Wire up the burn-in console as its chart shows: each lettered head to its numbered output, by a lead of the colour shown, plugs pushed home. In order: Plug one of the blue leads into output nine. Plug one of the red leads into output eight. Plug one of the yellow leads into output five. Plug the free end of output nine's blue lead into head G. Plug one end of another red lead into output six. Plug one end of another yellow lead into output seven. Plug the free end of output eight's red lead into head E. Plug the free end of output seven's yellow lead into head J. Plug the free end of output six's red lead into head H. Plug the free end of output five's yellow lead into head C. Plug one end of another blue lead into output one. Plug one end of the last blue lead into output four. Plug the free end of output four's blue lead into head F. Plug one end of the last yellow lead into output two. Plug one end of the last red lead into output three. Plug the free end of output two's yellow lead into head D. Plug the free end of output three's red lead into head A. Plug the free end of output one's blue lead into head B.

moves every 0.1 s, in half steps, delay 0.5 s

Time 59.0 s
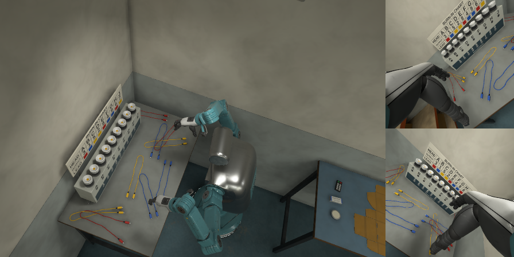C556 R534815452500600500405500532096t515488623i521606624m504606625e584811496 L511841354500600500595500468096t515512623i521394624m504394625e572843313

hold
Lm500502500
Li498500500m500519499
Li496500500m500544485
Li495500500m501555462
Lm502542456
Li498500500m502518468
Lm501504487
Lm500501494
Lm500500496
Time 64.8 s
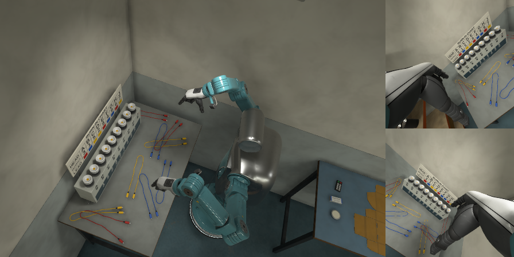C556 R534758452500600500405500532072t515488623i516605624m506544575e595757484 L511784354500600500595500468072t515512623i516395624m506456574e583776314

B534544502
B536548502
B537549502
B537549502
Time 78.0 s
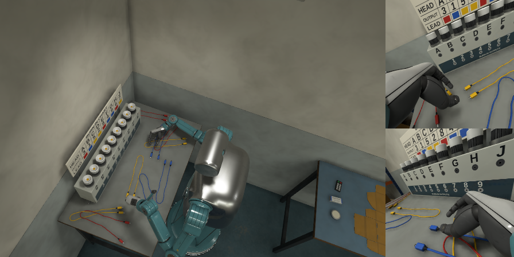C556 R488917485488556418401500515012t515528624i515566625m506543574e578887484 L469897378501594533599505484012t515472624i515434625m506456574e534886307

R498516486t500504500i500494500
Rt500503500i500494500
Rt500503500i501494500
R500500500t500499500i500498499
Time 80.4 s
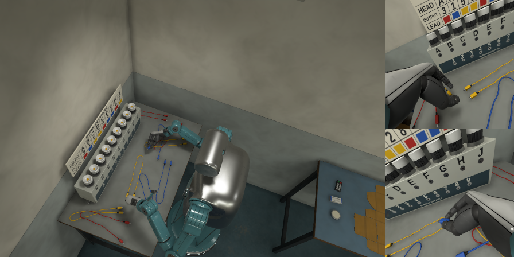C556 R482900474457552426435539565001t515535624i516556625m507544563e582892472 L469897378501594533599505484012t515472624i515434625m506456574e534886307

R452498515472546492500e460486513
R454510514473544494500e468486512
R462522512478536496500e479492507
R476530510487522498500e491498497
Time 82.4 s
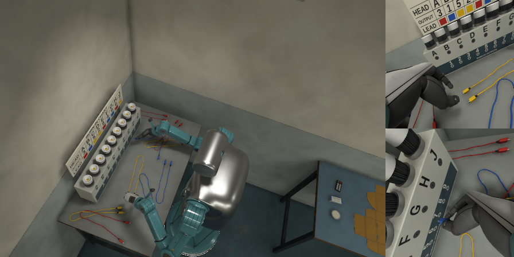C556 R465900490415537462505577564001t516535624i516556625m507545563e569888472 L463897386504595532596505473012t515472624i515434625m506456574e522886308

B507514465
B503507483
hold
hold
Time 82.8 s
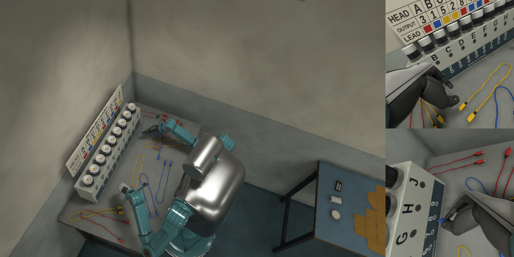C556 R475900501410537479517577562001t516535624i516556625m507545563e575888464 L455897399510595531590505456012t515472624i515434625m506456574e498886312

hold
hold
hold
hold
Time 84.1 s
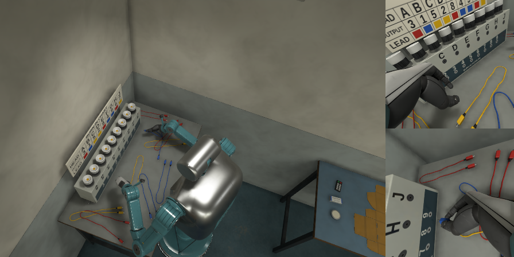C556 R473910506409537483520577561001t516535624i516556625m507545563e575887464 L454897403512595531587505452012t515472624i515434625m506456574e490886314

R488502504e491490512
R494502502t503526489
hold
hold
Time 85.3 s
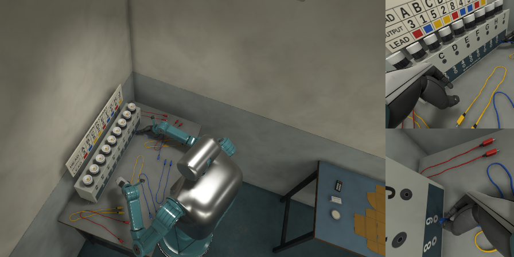C556 R462917510409537483520577561001t516535624i516556625m507545563e566881470 L453897403512594531587505452012t515472624i515434625m506456574e490886314

R491500504e496492511
R490500503e495490516
R488500504e494488515
R487496502
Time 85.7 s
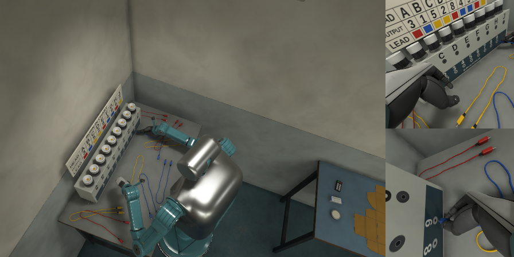C556 R462918510407535489522577560001t516535624i516556625m507545563e566882467 L453897403512594531587505452012t515472624i515434625m506456574e490886314

R484494502
R481492502
R478492501
R476494501
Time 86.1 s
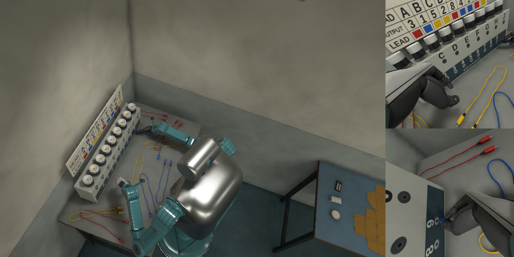C556 R460918511407535489522577560001t516535624i516556625m507545563e565880470 L453897403512595531587505452012t515472624i515434625m506456574e490886314

R474494499
R473496498t505525490i505473487
R484500495
hold
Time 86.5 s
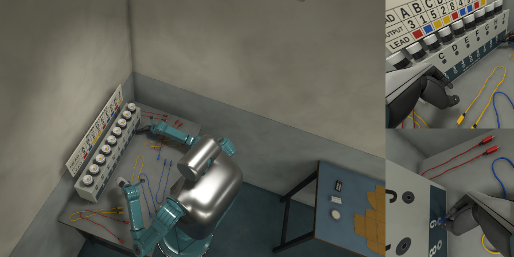C556 R459917512407535489522577560000t514535623i516556625m507545563e563879470 L454897403512595531587505452012t515472624i515434625m506456574e490886314

R491498494
hold
hold
hold
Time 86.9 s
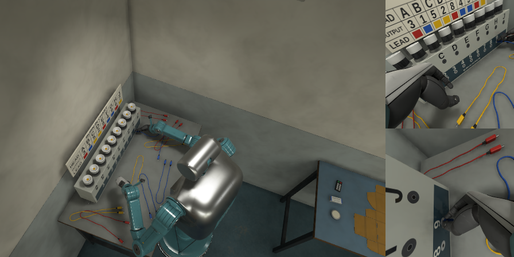C556 R456918512407535489522577560000t514536623i517557625m507545563e560878470 L453897403512595531587505452012t515472624i515434625m506456574e490886314

R488496497
R486496498
R482496499
R480496500
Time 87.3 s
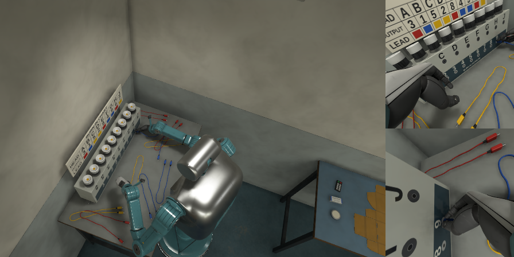C556 R456918512407535490523577560000t515536624i517556625m507545563e560878470 L454897403512595531587505452012t515472624i515434625m506456574e490886314

hold
hold
R490498500501500502500t503519492i504480491
R498500501t501507498i501493498
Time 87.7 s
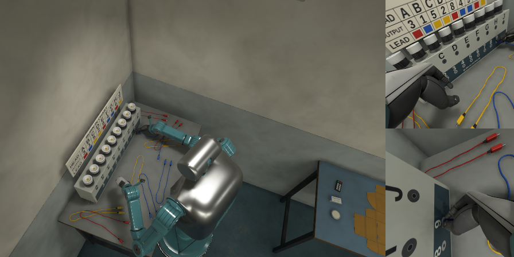C556 R456918512407536490523577560000t515535624i516555625m507545563e559877470 L454897403512595531587505452012t515472624i515434625m506456574e490886314

R500500500t501500500i500501500
R500500500498500501500t500499500
Ri500501500
R502498499t500499500i500501500
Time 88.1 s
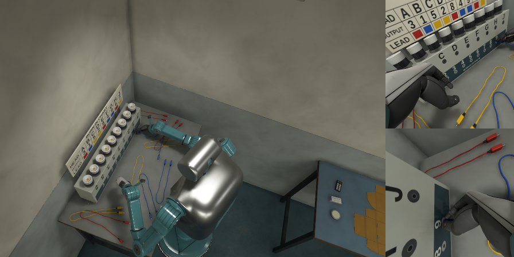C556 R456918512407536490523577560000t514535624i516555625m507545563e559877470 L454897403511595531587505452012t515472624i515434625m506456574e490886314

R520486503t500496500i499507500m500500502
R542474506502498499500t501493500i499509499
R562462513507488490500t501496500i499509499m500499507
R570454520513478478500i500504500m500499504e559488548
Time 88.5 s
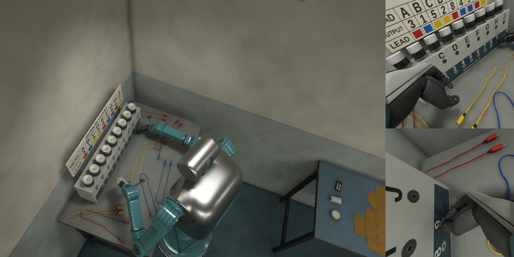C556 R456918512407536490523577560004t514532624i516557625m507545563e560878470 L453897403512594531588505452012t515472624i515434625m506456574e490886314

R567458529519470468500m500499507e546470560
R559470538521466464500i500498500m500500505
R551480544523466460500m500500505
R548488549524468459500i500499500
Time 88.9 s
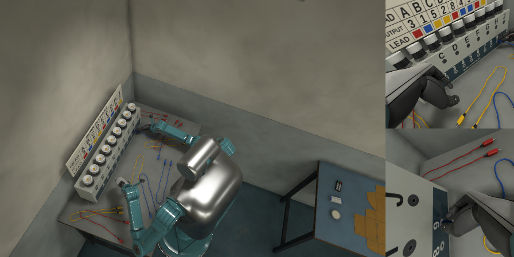C556 R464913513408538488523575562013t515527624i515566625m507544565e568880473 L453897403512594531587505452012t515472624i515434625m506456574e490886314

R544492552524470459500
R544494552524472456500
R544496552526474455500
R543498550526476455500
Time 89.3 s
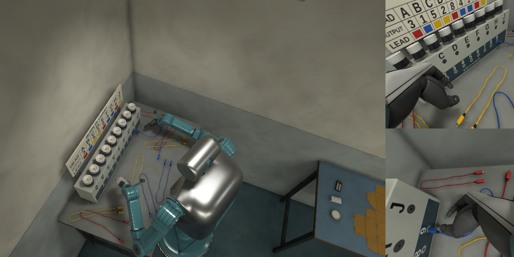C556 R477907520425562477524559577013t515527624i515567625m507543573e574873484 L453897403512594531587505452012t515472624i515434625m506456574e490886314

R543498550526480455500
R543500550526482455500
R541504547527486457500
R536508543525488461500
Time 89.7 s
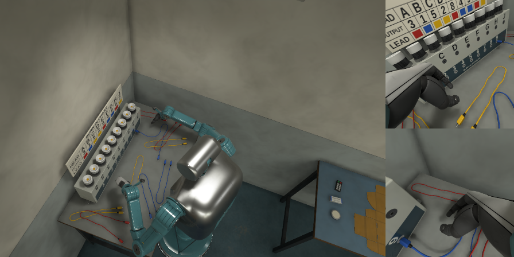C556 R486907529449583476522539589013t515527624i515567625m507543574e573864491 L453897403512595531587505452012t515472624i515434625m506456574e490886314

R527512532519492473500
R519514521511496484500
R511514512505498494500
R505512506
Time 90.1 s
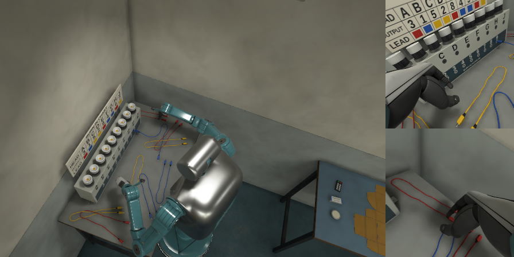C556 R497907541482598488517515597013t515527624i515567625m507543574e569859494 L453897403512595531587505452012t515472624i515434625m506456574e490886314

hold
hold
hold
R499522498
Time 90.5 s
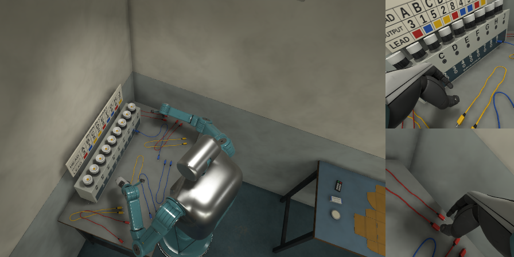C556 R503910547499600499514501599013t515527624i515567625m507543574e567858494 L453897403512595531587505452012t515472624i515434625m506456574e490886314

R498544497
R498560497
R496560498t500502500i500498500e482510486
R499552498t500504500i500496500
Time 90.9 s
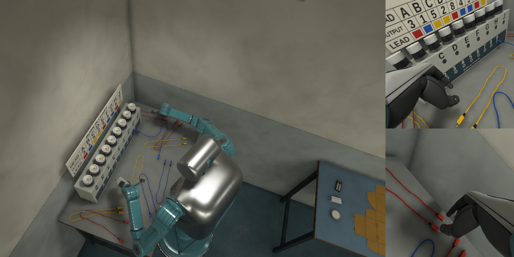C556 R503911548500600500513500599013t515527624i515567625m507543574e568858494 L453897403512594531587505452012t515472624i515434625m506456574e490886314

R500538500i500496500
R502520499t500504500i500495500
Rt500503500i500495500
R500500500t500503500i500495500
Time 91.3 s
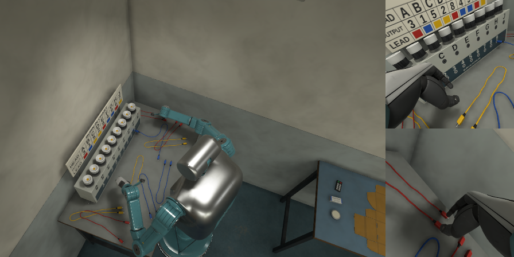C556 R503920547500600500513500599013t515527624i515566625m507543574e565861491 L453897403512595531587505452012t515472624i515434625m506456574e490886314

Rt500503500i501495500
Rt500499500i501495500
Rt501509498i502491497m500500499
R495496496500494500500t502519493i503481492m500500497
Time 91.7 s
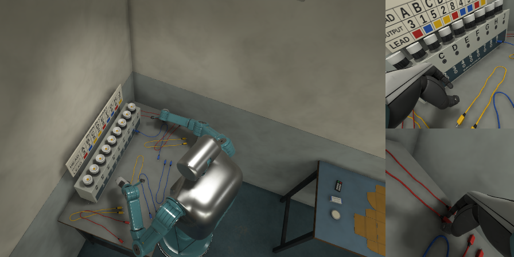C556 R502927547500600500513500599006t515532624i515562625m507543574e563862490 L453897403512595531587505452012t515472624i515434625m506456574e490886314

R492492493500484500500t503529488i505475487
R493490490502472499500m500500497
R494492492500462500500t503528488i505474487m500500497
R492494493500456500500m500500497
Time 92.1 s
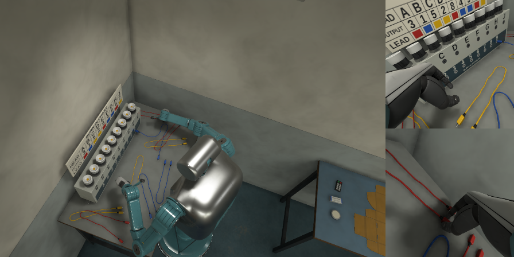C556 R503927547500600500514500599003t515532624i516558626m507543574e563862490 L453897403512594531587505452012t515472624i515434625m506456574e490886314

R492494493500456500500m500500497
R491494492500454500500
R491496492500454500500m500500497
R490498490500454500500
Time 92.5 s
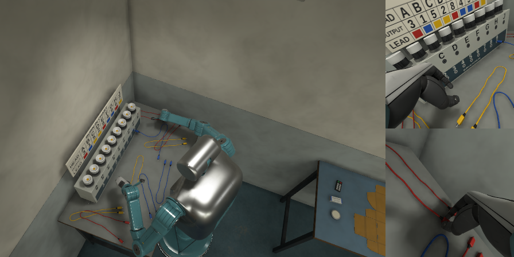C556 R501926546500600501499499600000t515535624i516556625m507544570e568862491 L453897403512594531587505452012t515472624i515434625m506456574e490886314

R493500490498454501500t504527488m500500497
R491500492498454501500e518484514
R491502492500454500500
R491502492500456500500m500501498
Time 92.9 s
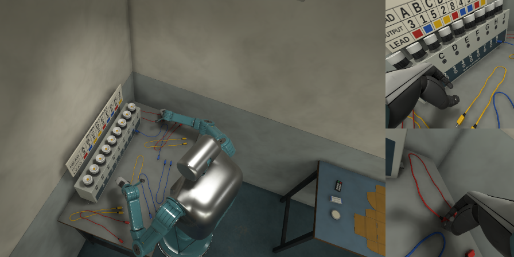C556 R499924544500600501467499594000t515535624i517556625m507544567e575862494 L453897403512594531587505452012t515472624i515434625m506456574e490886314

R491504492498456501500
R492504493500460500500
R495504494500464500500
R494506492500474500500
